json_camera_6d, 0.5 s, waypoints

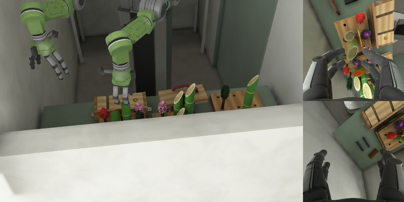R -418 -131 1408, 3 71 70, 88 31 -36, 126, tips 18 -74 147, 18 74 147, -18 74 147, -18 -74 147. L -105 -16 1349, 2 71 70, 20 -69 70, 43, tips 18 30 147, 18 -29 146, -18 -29 147, -18 29 147. Base. Camera 1188, -3 -71 -70
{"right": {"position": [-0.418, -0.131, 1.408], "rotation": [0.475, -0.629, 0.616, 0.880, 0.315, -0.357], "gripper": 0.126, "thumb": [0.018, -0.074, 0.147], "index": [0.018, 0.074, 0.147], "middle": [-0.018, 0.074, 0.147], "ring": [-0.018, -0.074, 0.147]}, "left": {"position": [-0.105, -0.016, 1.349], "rotation": [-0.979, -0.123, 0.160, 0.200, -0.690, 0.695], "gripper": 0.043, "thumb": [0.018, 0.030, 0.147], "index": [0.018, -0.029, 0.146], "middle": [-0.018, -0.029, 0.147], "ring": [-0.018, 0.029, 0.147]}, "base": [0.000, 0.000, 0.000]}

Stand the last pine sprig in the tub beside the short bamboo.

{"right": {"position": [-0.417, -0.131, 1.408], "rotation": [0.475, -0.628, 0.616, 0.880, 0.315, -0.357], "gripper": 0.126, "thumb": [0.018, -0.074, 0.147], "index": [0.018, 0.074, 0.147], "middle": [-0.018, 0.074, 0.147], "ring": [-0.018, -0.074, 0.147]}, "left": {"position": [-0.028, -0.060, 1.316], "rotation": [-0.998, -0.022, 0.060, 0.058, -0.707, 0.705], "gripper": 0.044, "thumb": [0.018, 0.030, 0.147], "index": [0.018, -0.030, 0.146], "middle": [-0.018, -0.030, 0.147], "ring": [-0.018, 0.030, 0.147]}, "base": [0.000, 0.000, 0.000]}
